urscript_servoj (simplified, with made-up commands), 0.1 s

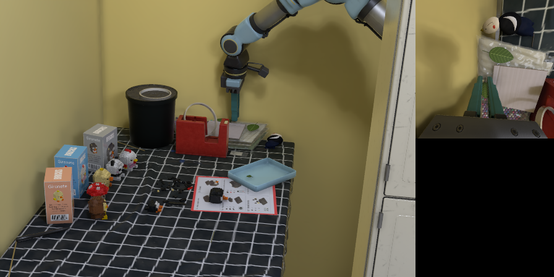R joints 22 48 -3 83 -11 46 -12, 724 -434 58, -1 -20 -98, 9 98 -20, 10. Torso joints 581. Camera 527 1479 801, 13 -91 -39, -99 -16 3
servoj([0.3883, 0.8404, -0.0584, 1.4417, -0.1989, 0.7992, -0.2043])
rq_move(223)
set_torso([0.581])

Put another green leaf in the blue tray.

servoj([0.3894, 0.8531, -0.0582, 1.4308, -0.1987, 0.7976, -0.2045])
